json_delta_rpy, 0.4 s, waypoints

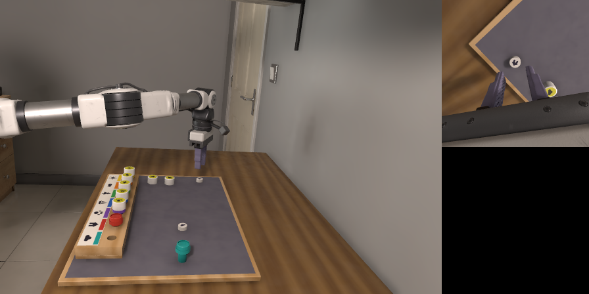R 885 153 79, 1 0 -100, -64 -77 -1, 35. Base. Camera 478 -851 459, 41 87 -28, 91 -41 9

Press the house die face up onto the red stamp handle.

{"arm": {"position": {"x": 1.7, "y": -0.9, "z": -13.9}, "rotation": {"roll": 0.1, "pitch": -0.2, "yaw": 0.0}}, "base": {"forward": -0.1, "left": 0.0, "turn_left": 0.0}}
